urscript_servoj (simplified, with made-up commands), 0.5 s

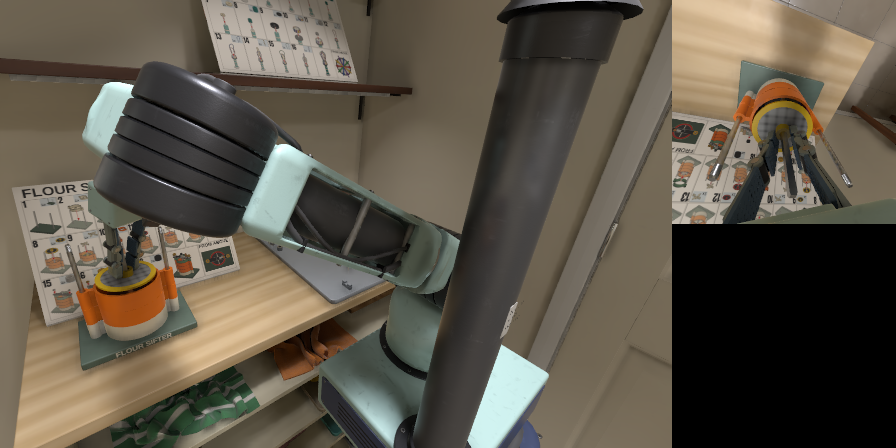R joints -91 60 -88 100 73 68 -39, 491 350 161, 29 17 -94, -49 87 1, 21. Torso joints 346. Base. Camera -167 374 499, 70 -59 -40, -63 -78 6
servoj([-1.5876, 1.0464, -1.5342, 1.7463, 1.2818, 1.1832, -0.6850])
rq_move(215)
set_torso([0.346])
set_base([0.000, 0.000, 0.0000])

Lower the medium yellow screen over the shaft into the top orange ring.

servoj([-1.5907, 1.0688, -1.5227, 1.7711, 1.3145, 1.1692, -0.7068])
rq_move(255)
set_base([0.000, 0.000, -0.0001])
